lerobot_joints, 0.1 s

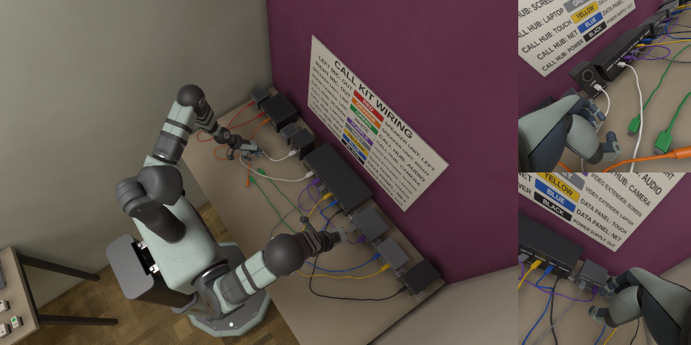R joints 147 8 1 130 6 23 18, 481 -218 209, 9 21 -97, 94 -33 1, 12, tips 12 22 104, 12 57 105, 6 37 62, -8 34 55. L joints 118 28 -16 113 -41 13 -44, 445 259 76, -7 -30 -95, -97 25 -1, 13, tips 14 -21 91, 14 -58 91, 6 -36 62, -8 -34 55. Torso joints 808. Base. Camera 185 -386 1411, 16 39 -91, 83 -55 -9
{"right_j1.pos": 147.0, "right_j2.pos": 8.4, "right_j3.pos": 1.0, "right_j4.pos": 130.2, "right_j5.pos": 5.9, "right_j6.pos": 23.4, "right_j7.pos": 17.6, "right_grip.pos": 15, "right_thumb_x.pos": 12.1, "right_thumb_y.pos": 22.1, "right_thumb_z.pos": 104.2, "right_index_x.pos": 12.4, "right_index_y.pos": 57.0, "right_index_z.pos": 105.0, "right_middle_x.pos": 5.6, "right_middle_y.pos": 37.1, "right_middle_z.pos": 61.6, "right_ring_x.pos": -8.3, "right_ring_y.pos": 33.9, "right_ring_z.pos": 55.3, "left_j1.pos": 118.2, "left_j2.pos": 27.7, "left_j3.pos": -16.2, "left_j4.pos": 112.6, "left_j5.pos": -40.5, "left_j6.pos": 12.8, "left_j7.pos": -44.1, "left_grip.pos": 16, "left_thumb_x.pos": 14.2, "left_thumb_y.pos": -21.2, "left_thumb_z.pos": 90.6, "left_index_x.pos": 14.2, "left_index_y.pos": -57.5, "left_index_z.pos": 91.2, "left_middle_x.pos": 5.6, "left_middle_y.pos": -36.4, "left_middle_z.pos": 61.9, "left_ring_x.pos": -8.4, "left_ring_y.pos": -33.6, "left_ring_z.pos": 55.5, "t1.pos": 808.0, "forward.pos": 0.0, "left.pos": 0.0, "turn_left.pos": 0.0}

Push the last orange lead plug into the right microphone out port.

{"right_j1.pos": 146.9, "right_j2.pos": 8.4, "right_j3.pos": 1.0, "right_j4.pos": 130.2, "right_j5.pos": 5.9, "right_j6.pos": 23.4, "right_j7.pos": 17.6, "right_grip.pos": 16, "right_thumb_x.pos": 11.7, "right_thumb_y.pos": 21.8, "right_thumb_z.pos": 104.4, "right_index_x.pos": 12.2, "right_index_y.pos": 57.1, "right_index_z.pos": 104.9, "right_middle_x.pos": 5.5, "right_middle_y.pos": 37.3, "right_middle_z.pos": 60.9, "right_ring_x.pos": -8.3, "right_ring_y.pos": 33.9, "right_ring_z.pos": 55.0, "left_j1.pos": 114.5, "left_j2.pos": 27.5, "left_j3.pos": -17.6, "left_j4.pos": 113.8, "left_j5.pos": -46.2, "left_j6.pos": 6.4, "left_j7.pos": -58.5, "left_grip.pos": 17, "left_thumb_x.pos": 14.2, "left_thumb_y.pos": -21.0, "left_thumb_z.pos": 90.6, "left_index_x.pos": 13.7, "left_index_y.pos": -57.5, "left_index_z.pos": 91.2, "left_middle_x.pos": 5.6, "left_middle_y.pos": -36.4, "left_middle_z.pos": 62.0, "left_ring_x.pos": -8.4, "left_ring_y.pos": -33.7, "left_ring_z.pos": 55.1, "t1.pos": 808.0, "forward.pos": 0.1, "left.pos": -0.1, "turn_left.pos": 0.0}
